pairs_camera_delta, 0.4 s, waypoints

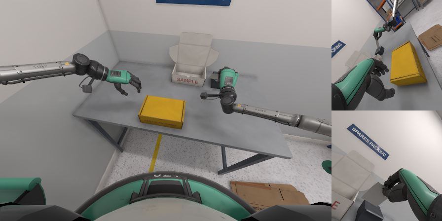R 297 -193 602, 20 -38 90, 10 -91 -40, 0, tips 15 44 123, 22 54 125, 4 54 124, -12 49 120, -28 52 109. L -171 -95 559, 19 44 87, -96 26 8, 52, tips 15 -13 124, 21 -80 125, 4 -80 125, -13 -81 121, -28 -83 110. Base. Head 0 52. Camera 1417, 0 -60 -80

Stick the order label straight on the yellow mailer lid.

R: position x=-90 y=+32 z=-24 rotation rx=-0.5 ry=-0.1 rz=+0.6 thumb thumb_x=+2 thumb_y=+14 thumb_z=-6 index index_x=-1 index_y=-12 index_z=-5 middle middle_x=+0 middle_y=-7 middle_z=-4 ring ring_x=+0 ring_y=+0 ring_z=+0 | L: position x=+32 y=-9 z=+2 rotation rx=+1.8 ry=-6.7 rz=+14.2 thumb thumb_x=+0 thumb_y=+0 thumb_z=+0 index index_x=+0 index_y=+0 index_z=+0 middle middle_x=+0 middle_y=+0 middle_z=+0 ring ring_x=+0 ring_y=+0 ring_z=+0 little little_x=+0 little_y=+0 little_z=+0 | base forward=+0 left=+1 turn_left=+0.0 | head pan=-0.1 tilt=+0.0
